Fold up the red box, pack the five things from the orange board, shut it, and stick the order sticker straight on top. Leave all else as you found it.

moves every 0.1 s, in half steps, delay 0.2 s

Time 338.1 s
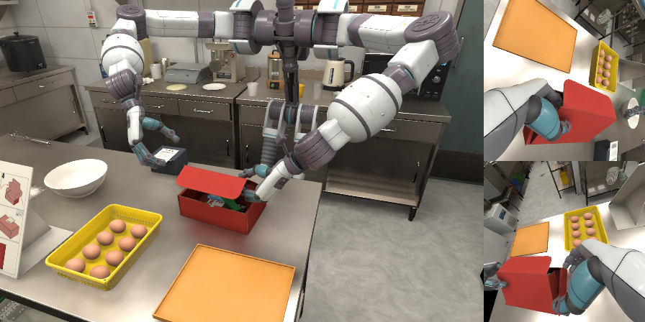C529 R437611469575566503459550424074t521511653i530605654m505605654e386528596 L497628447433528568525421556003t522454652i530430654m506430653e629534471

R548476470484484533500e518462466 Lt501479492i499512495
R561486469484484533500e519476459 Lt501480493i499511496m500510495
R568492466484486533500 Lt500486495i499507497m500508496
R574494464485486535500
R576494465485486535500 Lt501484495i500509497m500509496
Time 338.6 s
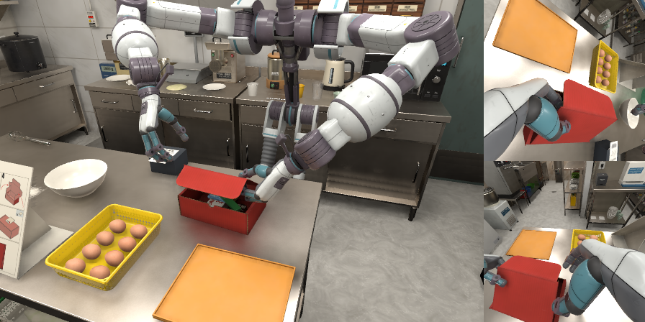C529 R448606462552585501459526413075t521510653i530606654m505606654e390517588 L497629447432528568525421556003t522454652i529430654m506431653e629534471

R576494465485484535500e541466434 Lt501481493i500511496m500510495
R575496466484484533500e543474433 Lt501479492i500512495m500511494
R574496464484486533500e545480433 Lt502477491i500513495
R575498466484486533500e545490433 Lt502476491i500514495m501512494
R560496472488488527500e538492447
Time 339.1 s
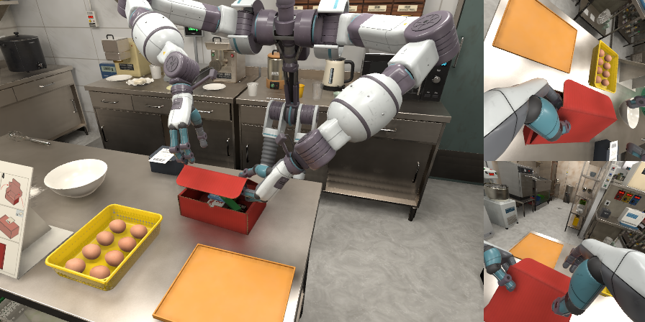C529 R466605452525597493467502406075t521510653i530606654m505606654e400508572 L497628447433528568525421556003t522454652i529430653m506431653e629534471

R531500487493494514500e520498472 Lt501479492i499512495
Lt500483494i499509496m500510495
Lt500485495i500508497
Lt501483494i500509497
Lt501480493i500511496m501511494
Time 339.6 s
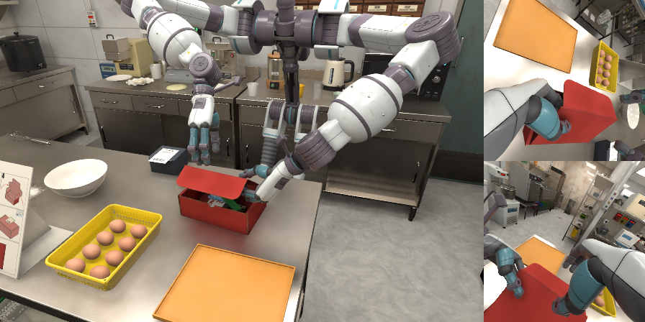C529 R475605448510599487473490404075t521510653i530606654m505606654e407506561 L498629447432528568525421556003t522454652i529430653m506431653e629534471

Lt502477491i499513495m501512494
R501502497 Lt502476491i500514495
hold
hold
Lt501479492i499512495m501511494
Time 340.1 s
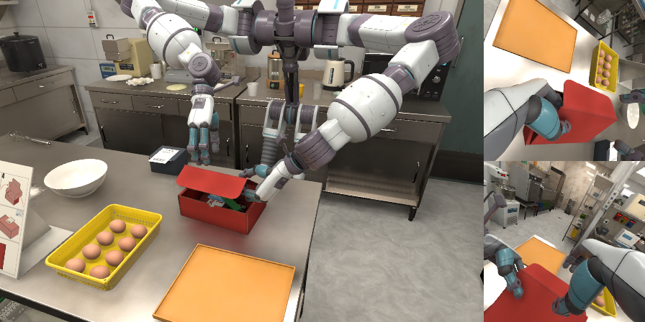C529 R475605448511599487473490404075t521510653i530606654m505606654e407507561 L498628447432528568525421557003t522454652i530431654m506431653e629534471

Lt501484495i499508497m501509495
R500504500
R501524502 Lt501483494i500509497m501510495
R499548503 Lt501479492i500510496m501511494
R500562504498502501500e495542489 Lt501482494i500509497m501510495
R500560504e499538487 Lt501480492i499511496m500511494
R502556506504502498500 Lt501483494i499509497m500510495
R502554510510500498500 Lt501484494i500508497
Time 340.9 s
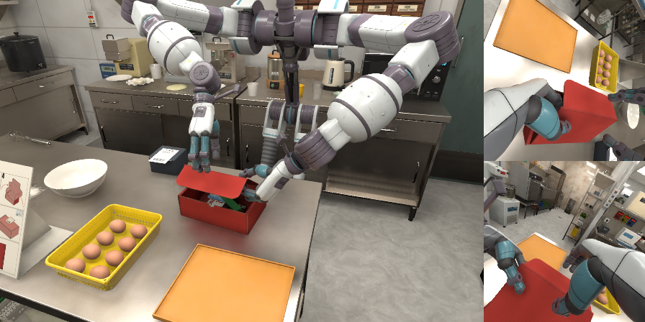C529 R475613448510599487473490404075t521510653i530606654m505606654e407512560 L498629447432528568525421557003t522454652i530431654m507431653e629534471

R504546514515500495500 Lt501483494i500509497
R508542518517500495500e501518493 Lt501480493i500511496m501511494
R514538527e492536501 Lt502477491i499513494m501512493
R513534531506500498500e486540508 L500500500502502499500t501483494i500509496m500510494
R508532518509500496500e496524500 L495504498507502497500t501482493i500510496m500511494
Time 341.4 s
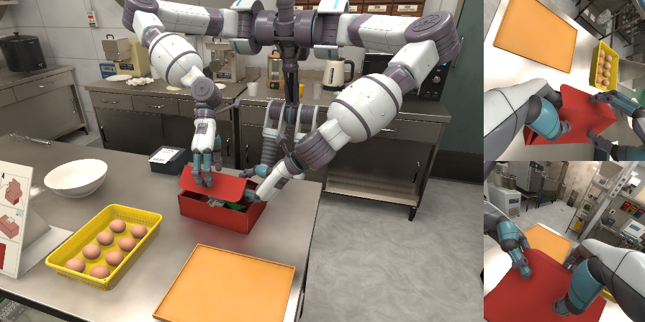C529 R476625451513599496472499404075t521510653i530606654m505606654e408518557 L498629447432528568525421556003t522454652i530430654m506431653e629534471

R500530500517500493500i501497501e513504484 L491510493515502494500t501479492i500512495e482528495
R497532488521500493500i501496501m501499500 L488518488520502491500t502477491i500515494m501512494e475542493
R499532487521498493500i501495501 L491522484522502490500e473546494
R501522491514498496500i501494500 L493510488515500494500e481526495
Ri501497500
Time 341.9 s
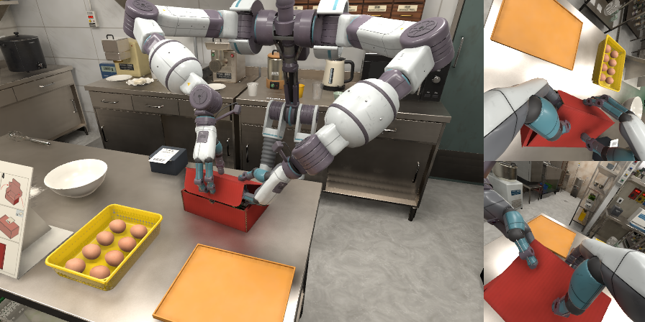C529 R477632454517598505472510405078t521509653i530609654m506606654e408523555 L497632447435524572522415548003t521453652i529430654m506431653e626539470

Rt501506500i500497500
Rt501508500i500496500m500498500
hold
R502510506502502499500 L495504493
R505508511502508499500
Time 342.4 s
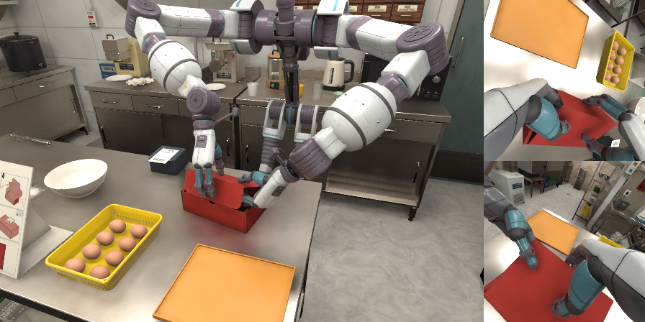C529 R477633453518598510472515405079t521509653i530609654m506606654e410523553 L497632446436524573519413545002t521454652i530431654m506432654e624541470

R506508515500512500500t501505501i500495501
R508506518500514500500t502503501i500495501
R505506517t502501500m499496500 Lt503476491i500512495
R503506512502504499500t502502500i500491501m499493500
hold
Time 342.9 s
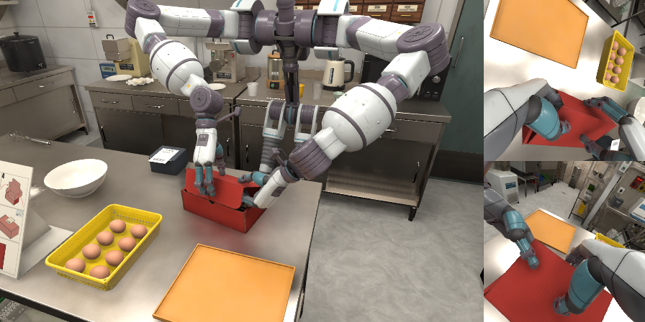C529 R477633455519598509467515407078t520512653i530612654m506610655e409523554 L497632446436523573519413545003t521454652i530431654m506432653e624541470

Rt500501500i500493500
Lt504475490
R501508502506502498500t499501500
R499512498513502494500m500496500e513494486
R498514496517504493500t499500500i500494501
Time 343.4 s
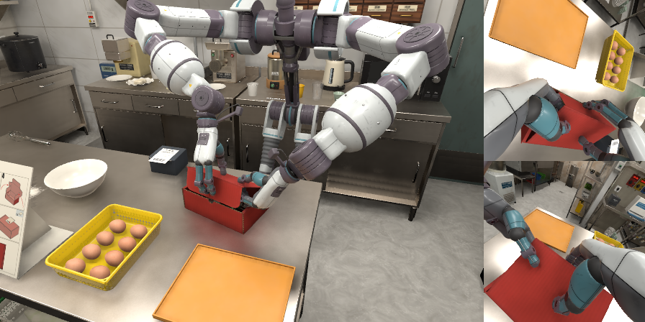C529 R478633456519598508464515408076t522513653i530611654m506608655e409523554 L496632446436523573520413545003t520455652i530432653m506432653e624541470

R498516496518504492500i500496501m500498500
R500516500515502494500t500499500
R501514502509500496500t500499500i500497500
Ri500496500
Rt500502500i500495500m500497500
